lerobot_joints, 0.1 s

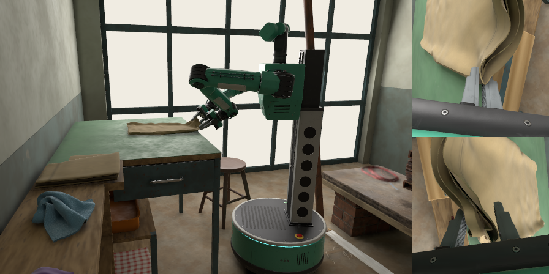R joints 66 64 -91 127 29 -28 -31, 541 -155 836, 59 60 -54, 53 21 82, 38. L joints 97 2 -125 124 -151 94 57, 489 -31 832, 84 -5 -54, -54 -20 -82, 5. Torso joints 553. Base. Camera 331 1747 1225, 7 -97 -25, -100 -8 1
{"right_j1.pos": 65.9, "right_j2.pos": 63.5, "right_j3.pos": -91.1, "right_j4.pos": 126.8, "right_j5.pos": 29.1, "right_j6.pos": -28.5, "right_j7.pos": -30.9, "right_grip.pos": 35, "left_j1.pos": 96.9, "left_j2.pos": 2.0, "left_j3.pos": -125.0, "left_j4.pos": 124.0, "left_j5.pos": -151.4, "left_j6.pos": 94.3, "left_j7.pos": 57.1, "left_grip.pos": 5, "t1.pos": 552.6, "forward.pos": 0.0, "left.pos": 0.0, "turn_left.pos": 0.0}

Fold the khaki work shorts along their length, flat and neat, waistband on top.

{"right_j1.pos": 66.4, "right_j2.pos": 63.3, "right_j3.pos": -91.3, "right_j4.pos": 126.7, "right_j5.pos": 29.7, "right_j6.pos": -28.7, "right_j7.pos": -31.0, "right_grip.pos": 35, "left_j1.pos": 96.9, "left_j2.pos": 2.0, "left_j3.pos": -124.9, "left_j4.pos": 124.0, "left_j5.pos": -151.3, "left_j6.pos": 94.3, "left_j7.pos": 57.0, "left_grip.pos": 0, "t1.pos": 552.6, "forward.pos": -0.1, "left.pos": -0.1, "turn_left.pos": 0.0}
